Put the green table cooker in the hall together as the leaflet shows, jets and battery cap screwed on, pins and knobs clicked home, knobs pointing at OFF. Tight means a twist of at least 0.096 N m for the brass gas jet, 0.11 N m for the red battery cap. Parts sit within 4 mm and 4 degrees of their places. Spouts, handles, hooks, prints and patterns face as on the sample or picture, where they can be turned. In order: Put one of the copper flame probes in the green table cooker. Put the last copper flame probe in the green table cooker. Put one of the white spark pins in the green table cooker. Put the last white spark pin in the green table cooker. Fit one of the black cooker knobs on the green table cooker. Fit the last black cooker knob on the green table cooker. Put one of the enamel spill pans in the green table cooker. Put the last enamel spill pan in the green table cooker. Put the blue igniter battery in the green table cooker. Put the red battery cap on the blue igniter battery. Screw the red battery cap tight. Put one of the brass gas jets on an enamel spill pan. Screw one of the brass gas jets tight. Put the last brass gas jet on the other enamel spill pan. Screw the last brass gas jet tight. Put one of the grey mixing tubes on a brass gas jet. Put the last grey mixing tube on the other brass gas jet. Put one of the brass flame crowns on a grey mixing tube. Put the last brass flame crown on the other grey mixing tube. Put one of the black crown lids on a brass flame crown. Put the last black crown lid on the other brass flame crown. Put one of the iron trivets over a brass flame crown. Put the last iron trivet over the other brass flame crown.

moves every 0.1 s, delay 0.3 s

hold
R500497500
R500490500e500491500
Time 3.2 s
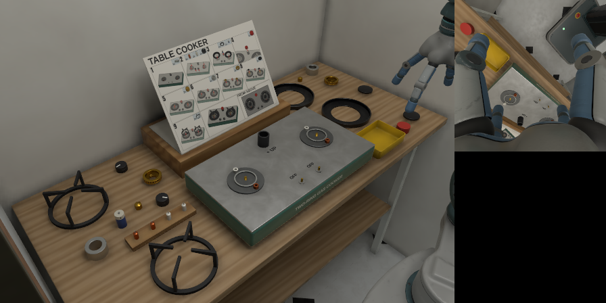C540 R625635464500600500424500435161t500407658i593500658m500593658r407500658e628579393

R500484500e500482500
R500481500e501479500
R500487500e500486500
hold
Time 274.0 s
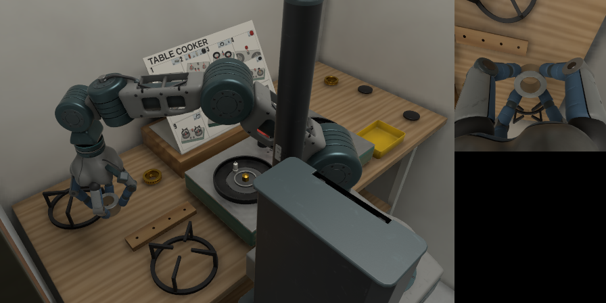C540 R429670409499600500401499490047t500467657i534500657m500533658r467500657e501595407

R560500529500501499500
R559499528500501499500
R559499528500502499500
R559500528
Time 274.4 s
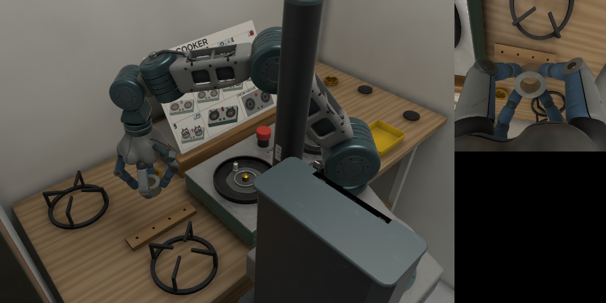C540 R453667420499600500400499491047t500467657i534500657m500533658r467500657e524584414

R559500528500501499500
R558499528500501499500
R557499527
R553500525500501499500
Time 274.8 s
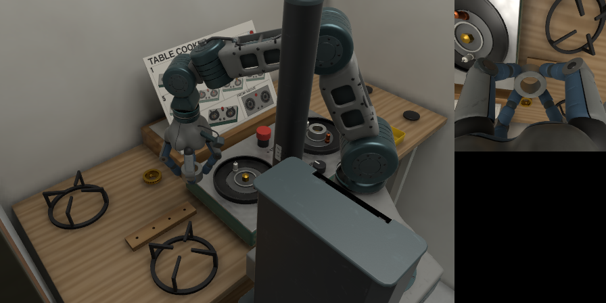C540 R477667432499600500400499493047t500467657i534500657m500533658r467500657e545578418

R542500519
R528499513500501499500
R514499507
hold
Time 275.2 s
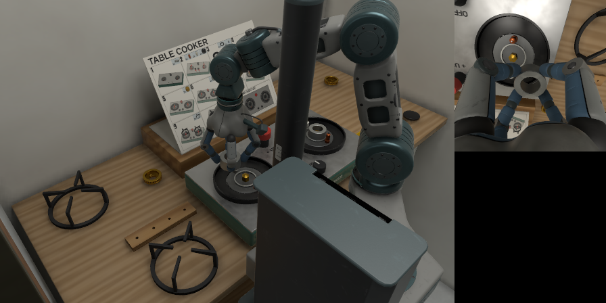C540 R501667443499600500400499494047t500467657i534500657m500533658r467500657e564574418

hold
hold
hold
R499509500
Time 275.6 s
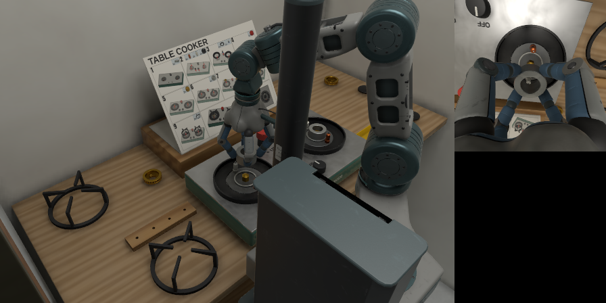C540 R509667446500600500400500495047t500467657i534500657m500533658r467500657e569573418

R499520500
R500529500
R500531500
R500528500
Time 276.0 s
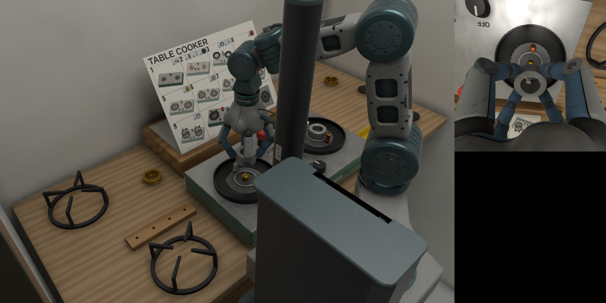C540 R509668446500600500400500495047t500467657i534500657m500533658r467500657e569574418

R500522500
R500515500
R501510499
R501505499
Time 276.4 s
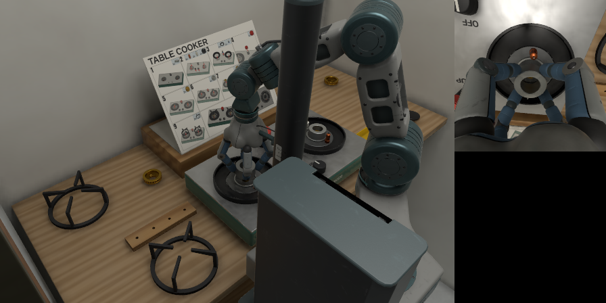C540 R508680447500600500400500495047t500467657i534500657m500533658r467500657e563576421

Ri485500494m499484494
hold
hold
R500500500t500505498i493500497m500492497r508500497
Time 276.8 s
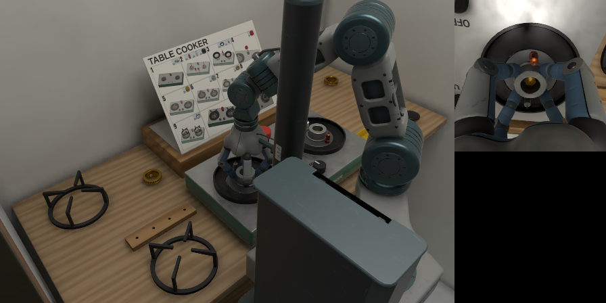C540 R509685446500600500400500495047t500467657i534500657m500533658r467500657e561577422

Rt500501500i500500501m500501500r501500500
R500499500t500498500i502500500m500502500r498500500
R500497500t500496500i504500500m500504500r496500500
R500488500t500491500i509500500m500510500r490500500
R498476500t500491500
R488464500500501500500t500495500i505500500m500506500
R474459500500503500500i502500500r498500500
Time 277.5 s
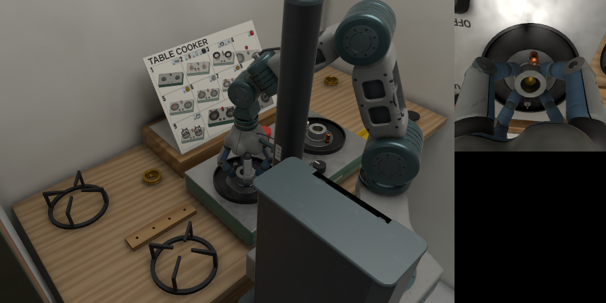C540 R509684446500600500400500495054t500463657i537500657m500536658r464500657e561577422

R456468500500503500500
R442483500500503500500
R434494503500503499500e446518511
R433499506500503500500
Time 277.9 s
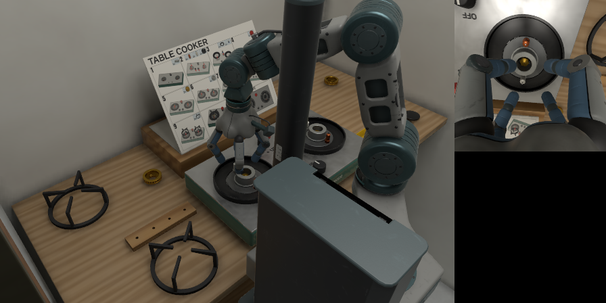C540 R504671447500600500400500497068t500457657i543500657m500543658r457500658e563575420

R435501513500503501500
R437501519500503501500
R439502526500503500500
R442504531501503501500
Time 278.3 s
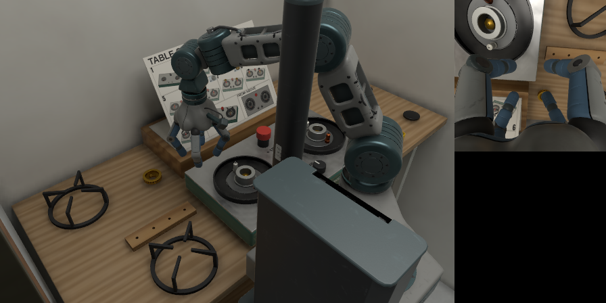C540 R475667449500600500400500502068t500457657i543500658m500543658r457500658e543581424

R448517532501503501500
R455531530
R468546522501501501500
R480553514501501501500
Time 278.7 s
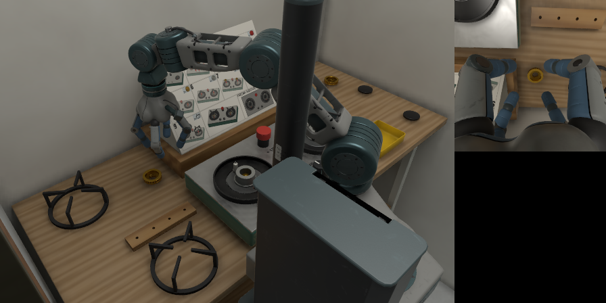C540 R450668460500600499400501506068t500457657i543500658m500543658r457500658e519593430

R491546507
R496533503
R499518501
hold
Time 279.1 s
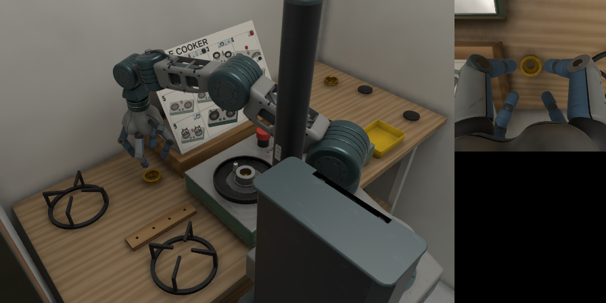C540 R439687468501600499400501508068t500457657i543500658m500543658r457500658e502609435

hold
hold
hold
hold
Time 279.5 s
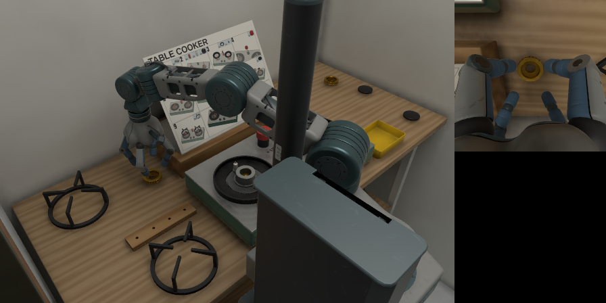C540 R438693468500600500400500508068t500457657i543500658m500543658r457500658e501613436

R500507500
R500516500
R500524500
R501527500
R501524500
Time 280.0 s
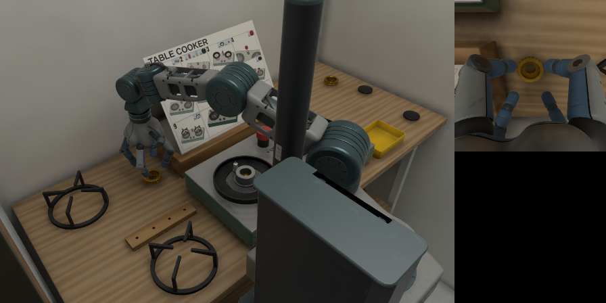C540 R438695468500600500400500508068t500457657i543500658m500543658r457500658e501614436

R500518500
R500510499
hold
hold
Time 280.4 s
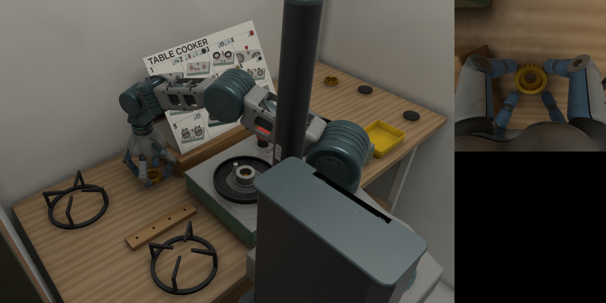C540 R438705468500600500400500508068t500457657i543500658m500543658r457500658e499618437

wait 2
Rt500506500i494500500m500493500r506500500
Rt500501500i498500499m500497499r502500499
Rt500504499i493500498m500492498r507500498
Rt500505500i495500500m500494500r505500500
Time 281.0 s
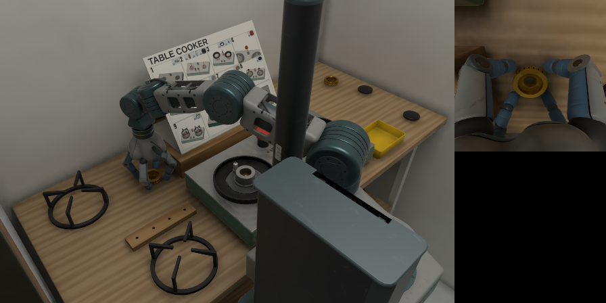C540 R438707468500600500400500508068t500457657i543500658m500543658r457500658e499619437

Rt500504501i497500501m500496501r503500501
Rt500503501i497500501m500502501r503500501
Rt500501500i499500500m500498500r501500500
Rt500504498i493500498m500492497r507500498
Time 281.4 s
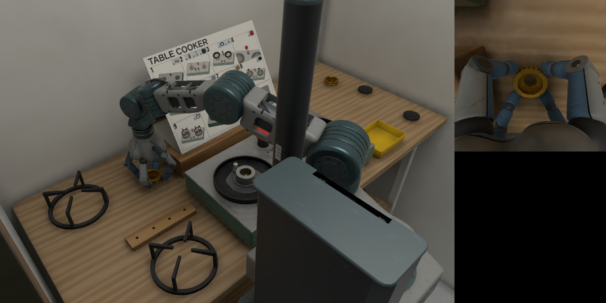C540 R438707468500600500400500508056t500461657i537500656m500537657r463500656e499619437

Rt500507497i488500496m500486496r512500496
Rt500508497i487500495m500486495r513500495
hold
R500498500
R500495500m500488496
R500486500
R500474500
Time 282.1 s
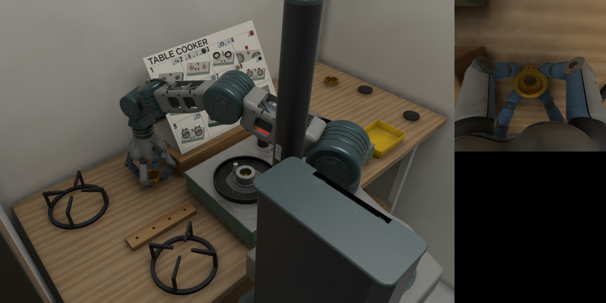C540 R438707468500600500400500508051t500465657i535500657m500535657r465500657e499619437

R500457500
R500444500
R501437500
R502436499
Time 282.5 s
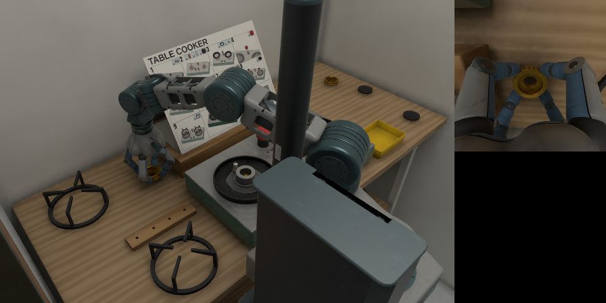C540 R438702468500600500400500508051t500465657i535500657m500535657r465500657e500617437

R509437497
R519442494
R538460489
R552478484e555464494
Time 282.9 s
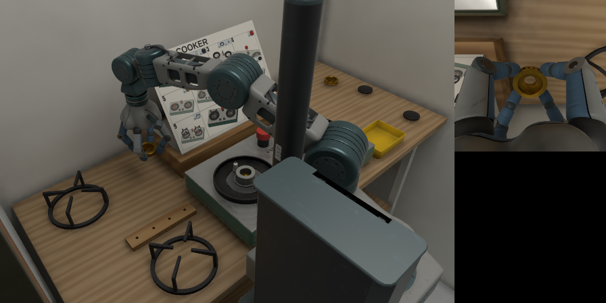C540 R438677468500600500400500508051t500465657i535500657m500535657r465500657e502607435

R561491482
R563497481
R563500480
R563500480
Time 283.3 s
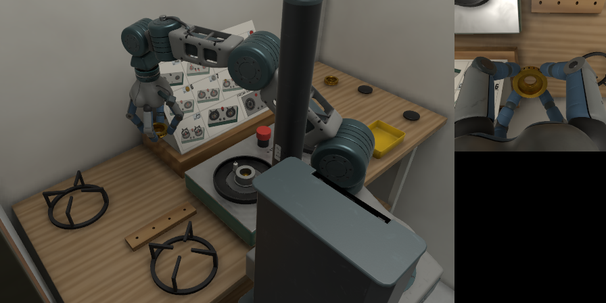C540 R449661465500600500400500508051t500465657i535500657m500535657r465500657e517593432

R563500481
R563501481
R561503481
R556505483
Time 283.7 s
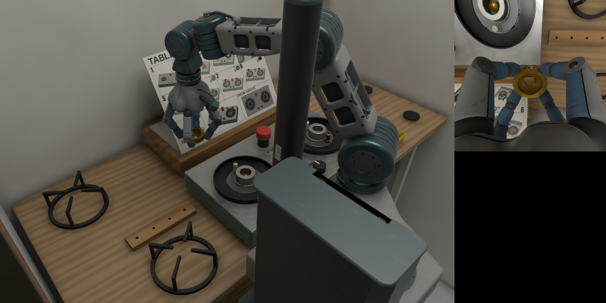C540 R478659456499600501400499508051t500465657i535500657m500535657r465500657e543581426

R540511488
R524514493
R510511496
hold
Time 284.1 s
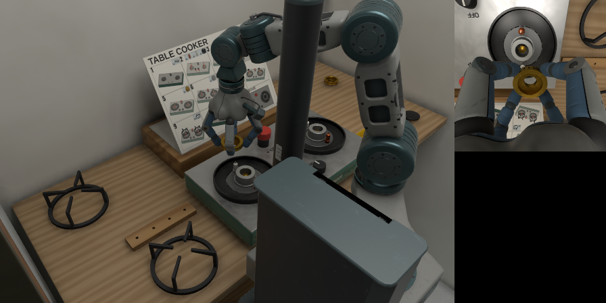C540 R502660448499600501400499508051t500465657i535500657m500535657r465500657e566574419

R501500500
hold
Ri488499496r512499496
Ri488499496r512499496
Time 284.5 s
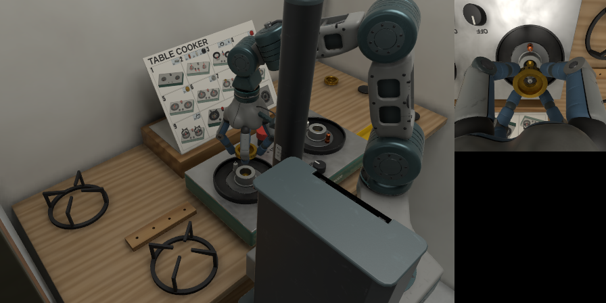C540 R509664446500600500400500508051t500465657i535500657m500535657r465500657e570573418

R500501500i488499496r512499496
R500508500i488499496r512499496
R500517499i488499496r512499496
R500526499i488499496r512499496
R500530500i488499496m500489497r512499496
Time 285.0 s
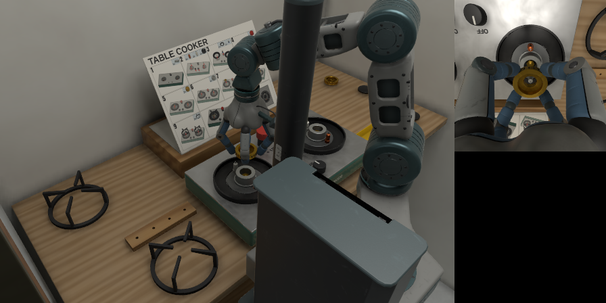C540 R509665446500600500400500508051t500465657i535500657m500535657r465500657e570574418

R500526500i488498496r512498496
R500518500i488498496r512498496
R500512500i488498496r512498496
R500509499i488498496r512498496
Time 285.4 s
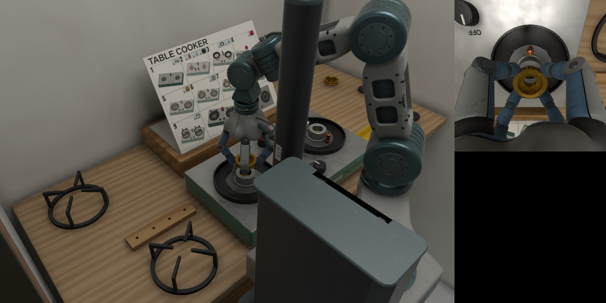C540 R509675446500600500400500508051t500465657i535500657m500535657r465500657e566575420

Ri488498496r512498496
R500501500i488498496r512498496
Ri488498496r512498496
Ri488498496r512498496
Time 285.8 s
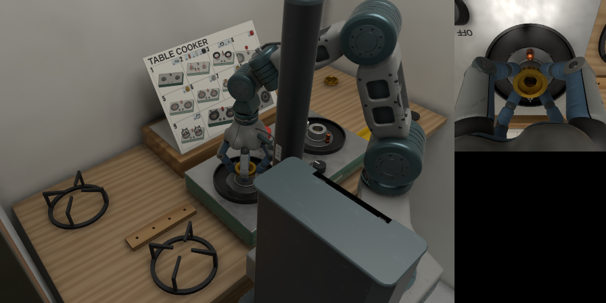C540 R509681446500600500400500508052t500465657i535500657m500535657r465500657e563576421

Ri487498496r512498496
Rt500503499i494499498m500494498r506499498
R500499499t500499500i501500500m500499500r501500500
Rt500498500i502500500m500502500r498500500
Rt500496500i504500500m500504500r496500500
R500494500t500493500i507500500m500509500r492500500
R500486500
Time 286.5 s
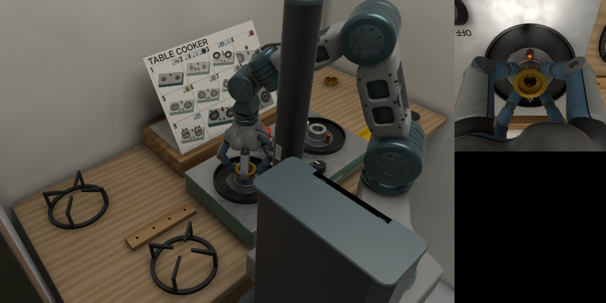C540 R508681446500600500400500508054t500463657i536500657m500536658r464500657e563576421

R501480500
R501479500m500502500
R500483500
hold
